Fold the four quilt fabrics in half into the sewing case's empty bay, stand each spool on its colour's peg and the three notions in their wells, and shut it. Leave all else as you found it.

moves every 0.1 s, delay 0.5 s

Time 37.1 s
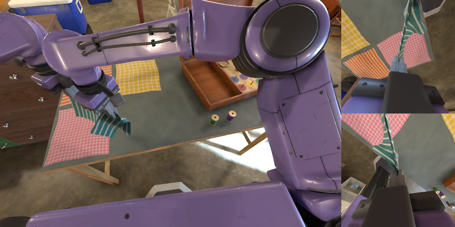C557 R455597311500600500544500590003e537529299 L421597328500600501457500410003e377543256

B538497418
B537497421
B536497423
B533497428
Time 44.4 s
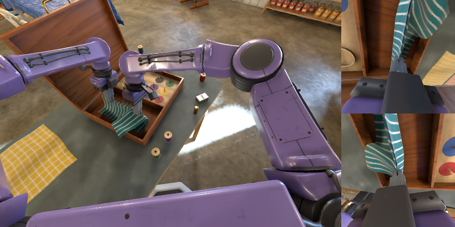C558 R466628333489597479544524586003e547552314 L433628350489597478456475414003e402551290

R508514514493501503500 L507514514494500504500
R506512511494500503500 L506512512495500503500
R505509509 L505509509496500502500
R503505505498500502500
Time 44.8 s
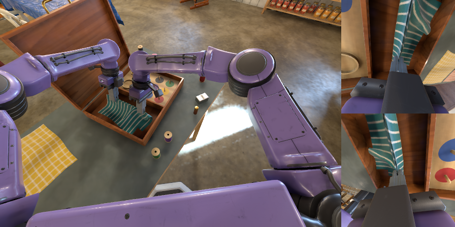C558 R468633338485594471543533584003e548559316 L435633355485594470457467416003e411556296

hold
hold
R500500500 L500500500
hold
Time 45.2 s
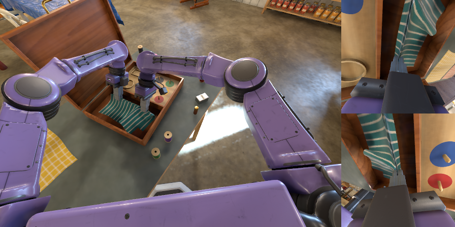C558 R470638342481591464542541581003e548565317 L437638359482591464458459419003e423564301

hold
hold
R500500500499500499521 L500500500499500501521
hold
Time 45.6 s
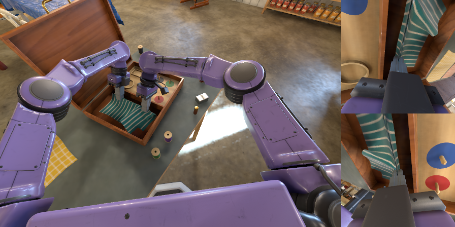C558 R471639343480591463541542581003e548567317 L438639360481591463459458419003e427567303

hold
hold
R500499500
hold
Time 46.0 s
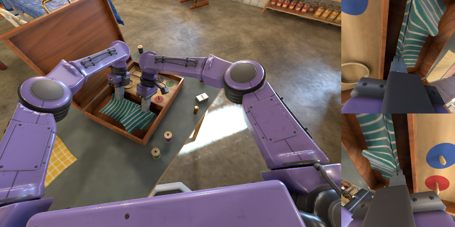C558 R471639343480591463541542581004e548567317 L438639360481591463459458419003e427567303

hold
hold
R501494501 L501494501
R502488503 L502488503
R503479505 L503478505500501499500
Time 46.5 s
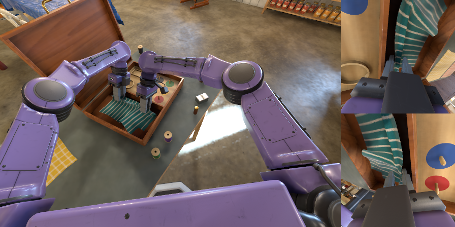C558 R471639343481591462542542580024e547567317 L438639361480590462459457419024e428568303

R503473505 L503472506501501499500
R502469503502499499500e503485499 L502469503503500498500
R500468500505499498500e505481498 L500468500505500498500
R498469495508500496500 L497469495507500496500
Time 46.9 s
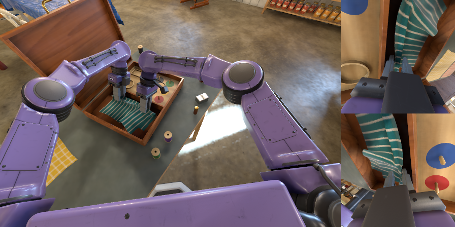C558 R471638344481591462542542580024e547567317 L438638361480590462459457419024e428568303

R496469492510500495500 L496469492509500495500
R496470490511500494500 L495469490511500494500e457466479
R495470490511500494500 L495469489512500494500e458469477
R495470489511500494500 L495469489512500494500e460474475
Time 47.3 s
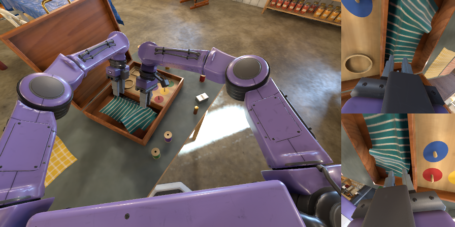C558 R472630345481591463542541581024e548563316 L438630362481591464458459419024e429565302

R495470489511500494500 L495470489511500494500
R495474490509500495500 L496474491509500495500
R496480493507500497500 L497480493507500496500
R498489496504500498500 L499488496
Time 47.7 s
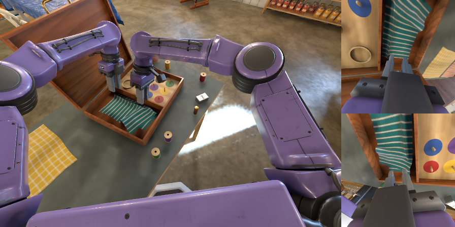C558 R471620343487595473544530585024e549555315 L437620360486595473456470415024e418553298

hold
hold
L500500500
hold
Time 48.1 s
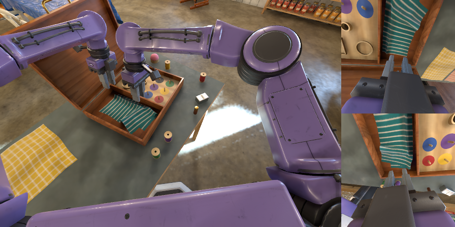C558 R469610340493599485545517588024e548545312 L436610357492599485455483412024e406545290

hold
hold
R499501499501504500504 L497499495500500500512
R497503497501508499500 L494497490501500499500
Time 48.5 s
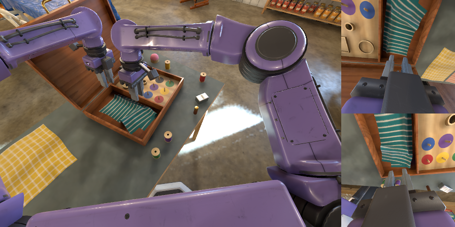C558 R469608339494599487545514588024e547542310 L436608356494599488454486412024e403543287

R495505494501515498500 L490495483
R493506492501519498500 L488493478502500499500
R492507491501522498500e494493496 L486492475502500499500
R492508491502523498500e493493495 L486491474502500499500
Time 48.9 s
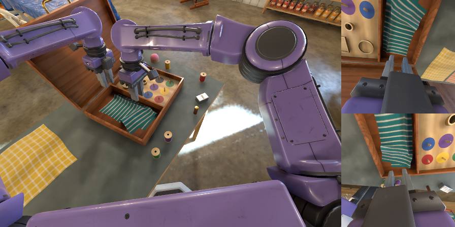C558 R469608339494599487545514588024e547542310 L436608356494599488454486412024e403543288

R493508491502523498500e492493495 L485491473502500499500
R492508491502523497500e490493493 L486491473502500498500
R492508491501524497500 L485492473502500498500
R492508491501524498500 L485492473502500499500
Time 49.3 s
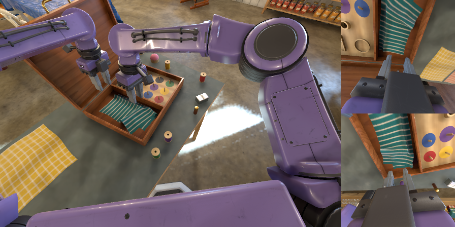C558 R467610337494599489559512580028e546541309 L432607351495599489454488412036e399542283

R492508490501524498500 L485492474502500499500e478505472
R493508491502523498500 L486491474502500499500
R493508490502523497500 L486491474502500499500
R493508491502523497500 L485492474502500499500
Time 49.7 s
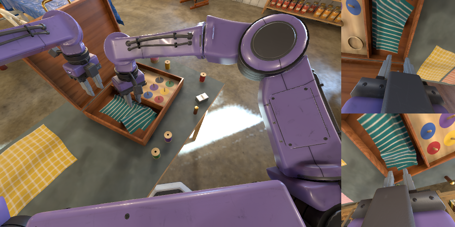C558 R465613334494600493578509562028e543538307 L428604342496600492454491412036e390540275

R492508491502524498500 L485492474
R493509492501524498500 L486493475502500499500
R494509493501524498500 L487493477
R495510493501523498500 L488494477502500499500
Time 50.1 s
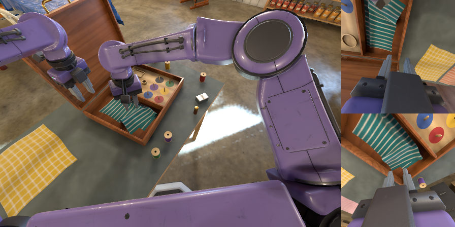C558 R462615331496600496592506539028e539536305 L423601334498600495454495411036e383541265

R494511493502522498500e486499492 L487494476501500499500
R494514492501521498500e489504497 L485494473501500499500
R493521491501521499500e491512504 L481495468
R493529492500521499500e493519509 L477496464
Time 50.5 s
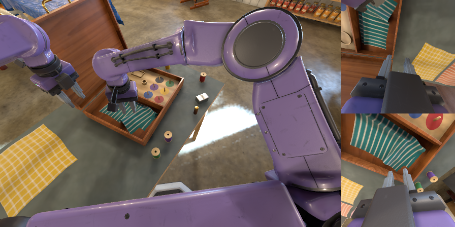C558 R460618329498600498599502513028e534533301 L418599326499600498454498411036e377544256

R494537492500522500500e495525513 L474498461
R494539493500522500500e496527513 L474499462
R495535494500519500500e497526512 L478500467
R497527496501515500500e498522510 L483500475
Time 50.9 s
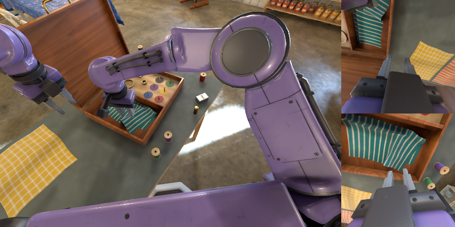C558 R458622326500600500599500488028e530533298 L413597318500600500454500411036e372548247

R498517498 L490500485
R500508499500505500500
hold
hold
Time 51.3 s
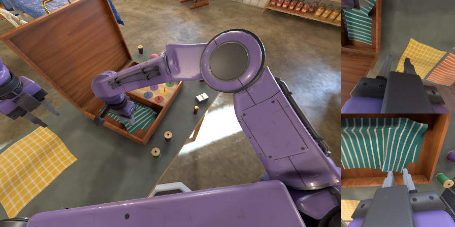C558 R456634324501600500593499464028e528540301 L405596305500600500454501411036e367560235

R500500500
hold
R500502500
R500505500500500501500
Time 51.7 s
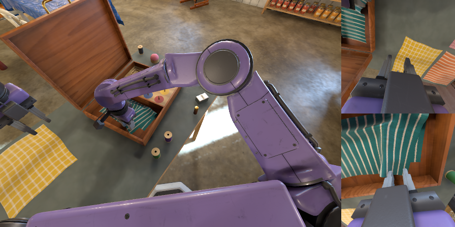C558 R455639323501600500589499455028e527546304 L402596300500600500454500411036e366569230

R501508500
R501509500e502507504
R501508501501500501500e503507505
hold
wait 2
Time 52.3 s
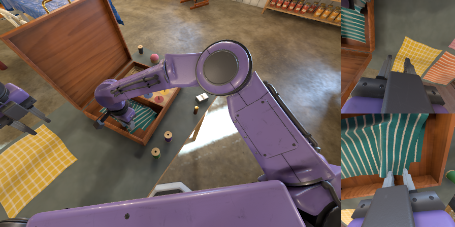C558 R455640323501600500589499454028e527546304 L402596300500600500454500411036e366568230

hold
hold
R500501500
R500502500
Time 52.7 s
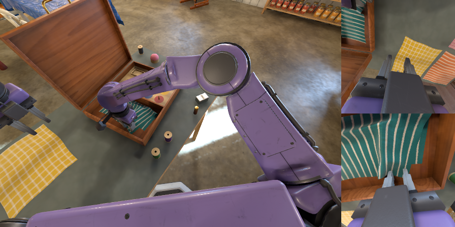C558 R455642323500600500589501454028e527548305 L402596300500600500454500411036e366568230

R500503500
R500503500
R500503500
R500503500
R501503500
R501504500
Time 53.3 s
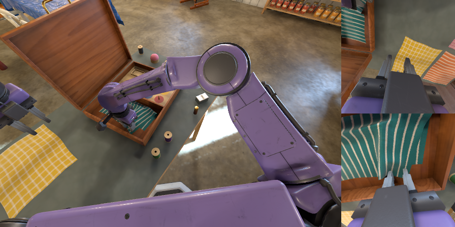C558 R455643323499600501589501454028e527548305 L402596300500600500454500411036e366568230

R500503500 L500500500
hold
hold
R501503500500500500495
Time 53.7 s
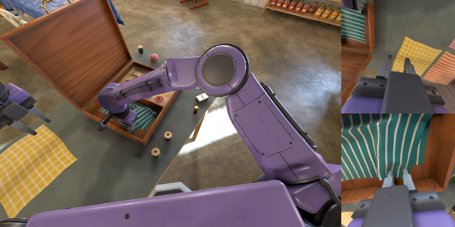C558 R455644323499600501589501454028e527549305 L402596300500600500454500411036e366568230

hold
R500502500500500500495
R500502500
R500502500500500500495
hold
R500503500500500500496
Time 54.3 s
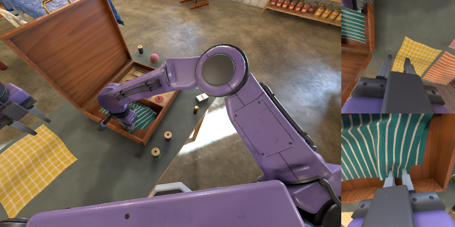C557 R455644323500600501589501454023e527549305 L402596300500600500454500411036e366569230

hold
R500502500500500501497
hold
R500503500500500500497
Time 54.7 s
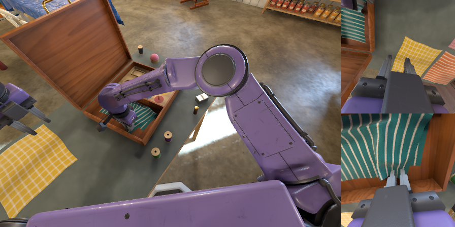C558 R455644323500600501589500454014e527549305 L402596300500600500454500411036e366569230

hold
R500502500
hold
hold
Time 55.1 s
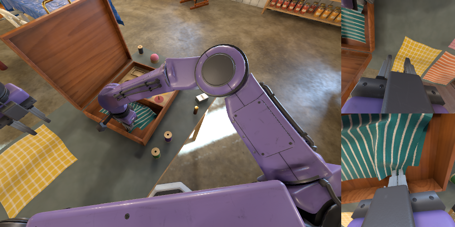C557 R455644323500600501589501454005e527549305 L402596300500600500454500411036e366569230

R500503500
hold
hold
hold
R500502500
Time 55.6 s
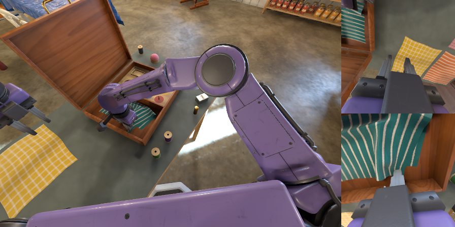C557 R455644323500600501589501454000e527549305 L402596300500600500454500411036e366569230

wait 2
R502502499
R505502498
R508502496
R510502495
R512501495
R512501495
R512501495499500500500
R511501495
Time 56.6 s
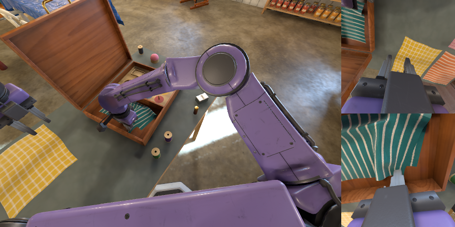C558 R456644323500600501589501454000e527548305 L402596300500600500454500411036e366569230

R511501494
R511501494
R512501494
R512501495
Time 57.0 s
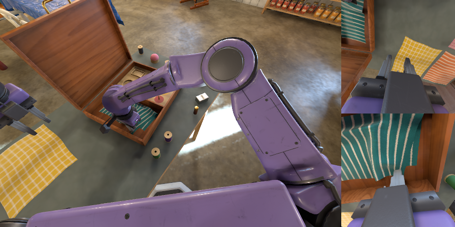C558 R459644321500600501589501454000e529546305 L402596300500600500454500411036e366569230

R512501495
R511501495
R509501495
R506501497
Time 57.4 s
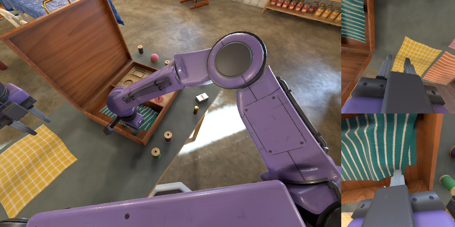C558 R462644319499600500589501454000e532544306 L402596300500600500454500411036e366569230

hold
hold
hold
R501493500
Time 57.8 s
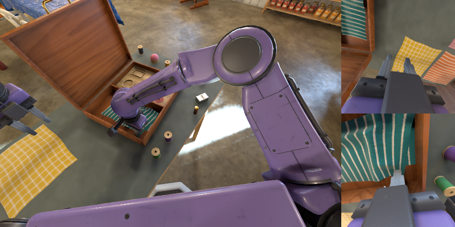C558 R466644318499600500589501454000e534541306 L402596300500600500454500411036e366569230

R501486499
R501479499
R501478499500499499500
R501483500
hold
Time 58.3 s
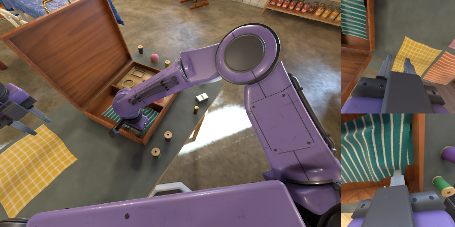C558 R467644317499600500589501454000e535540305 L402596300500600500454500411036e366569230

hold
hold
hold
R500499501500496500530 L503502504500500500494
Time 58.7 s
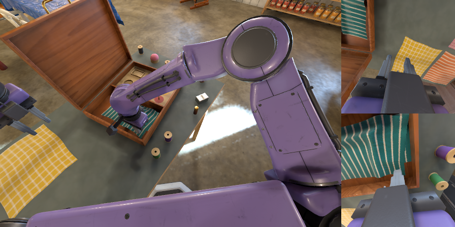C558 R467638317500600500589500455000e536537304 L402596300500600500454500411036e366569230

R500497502500492500500e505505505 L506505509
R500495505500486500500 L511509516
R500493506500481500500 L515512521e502481517
R501492508500478500500 L517514523501500500500e503481519
R500491507499477500500 L518515524
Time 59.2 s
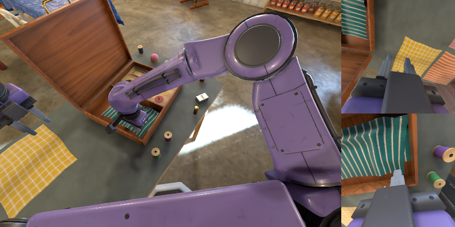C558 R467636317500600500589500455000e537536304 L402596300500600500454500411036e366568230

R500491508500477500500 L518515525
R500491508500477500500 L518515525
R500492507500477500500 L518515525
R501492507500477500500e508509507 L518515525
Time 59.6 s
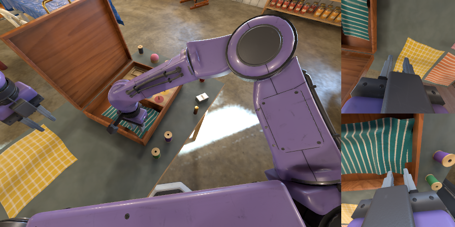C558 R467635318500600500594500467030e539538305 L405598304500600499454499411030e367564233

R500492507500477500500 L518515525
R500491508500477500500 L518514525
R500492508500477500500 L518514525
R501493508499477500500 L518514524
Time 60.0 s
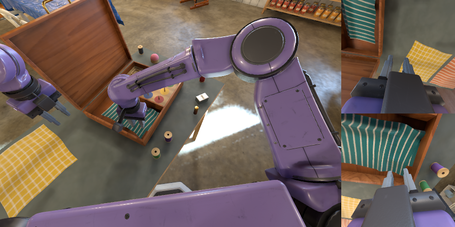C558 R467632321500600500600500492030e541540307 L410603312500600500454500411030e369557240

R501494509499478500500 L518514525
R502494510500477500500e507510506 L518514527
R502495511500477500500 L519515530
R503497513500477500500 L520516532
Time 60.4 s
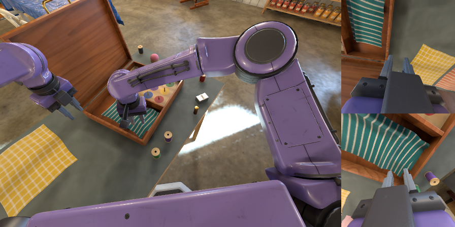C558 R467629323500600500598500518030e543542309 L416608320500600500454500411030e372552249

R504498515500477500500 L520517533
R504499515500477500500 L520517534
R504499515500477500500 L519516534e521505532
R504499515500477500500 L519516533e522508532
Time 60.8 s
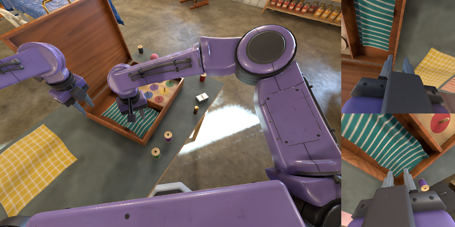C558 R467627326500600499590500543030e545544311 L422613328500600500454500411030e376548259

R505500516500477500500 L519516533
R505500516500478500500e506514505 L519515532
R504500513500481500500 L517513528
R503500510500486500500 L513510521
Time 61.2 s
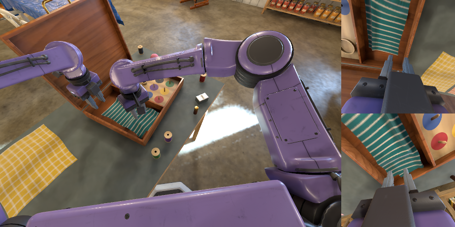C558 R468626330500600499576500565030e547548313 L428618339500600500454500411030e383547270

R502500505500492500500 L507506513
R501500502501496500500 L503502506
hold
hold
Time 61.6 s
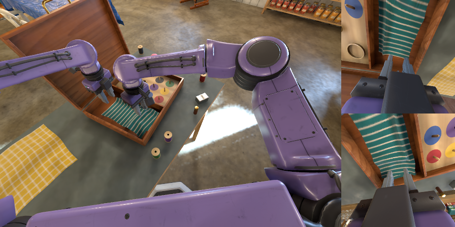C558 R470626336500600499557500582030e549552314 L434623349500600500454500411030e391549280

R500500500500500500500
hold
R499501497500500500495 L500501499500499500500
R498502492 L500503496
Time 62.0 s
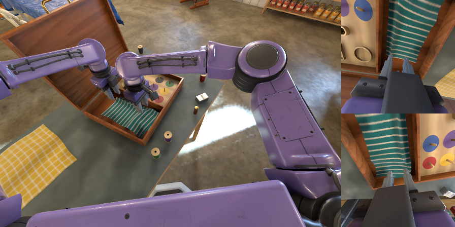C558 R471626338500600499546500589030e549554315 L437626355500600500454500411030e395551285

R497504484500500500495 L500506493
R495505477 L500508490
R494506473500500500495e498500500 L500510488
R493507470e497498499 L499511487
R493509470500500500495e496499499 L500513486
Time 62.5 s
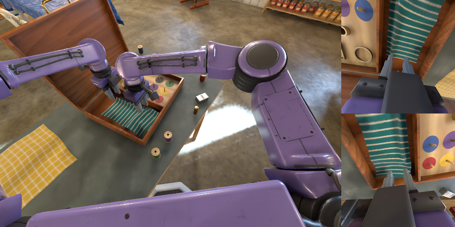C558 R470626338500600500546500589026e549554315 L437626355500600500454500411030e395551285

R493511470e494498498 L500514486
R494514472499500500497e494502499 L501516488
R495519476e494506500 L500518490
R496524481499500500497 L501521492
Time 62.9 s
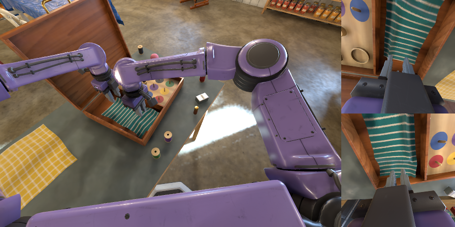C558 R469627332500600500546500589016e549553314 L437628352500600500455500411030e394551284

R497528486 L502522495
R498527490 L502521496
R499523493 L502517497
R500515496 L501512498
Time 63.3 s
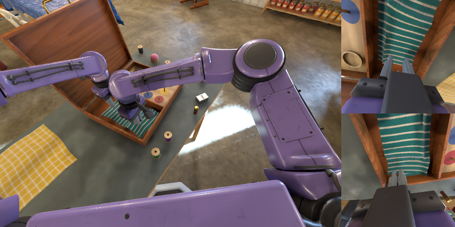C558 R467631322500600500546500589007e547553314 L437633348500600500455500411030e392552282

hold
R500503499
hold
hold
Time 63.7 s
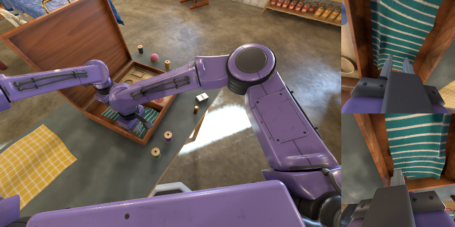C558 R466639317500600499546501589000e544556314 L438639346500600500455500411030e391554283

hold
R500500500
R500501500 L500501500
L500502500
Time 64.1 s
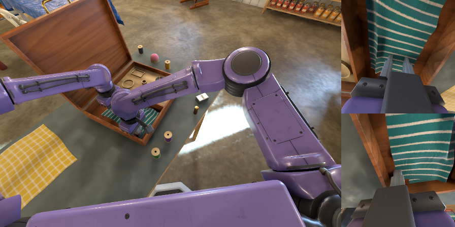C558 R466643316500600499546501589000e544557314 L438642346500600500455500411030e391555283

R500502500
R500502500 L500502500
R501502500 L501502500
R501503500
R501502500 L500502500
hold
R500501500500500500500
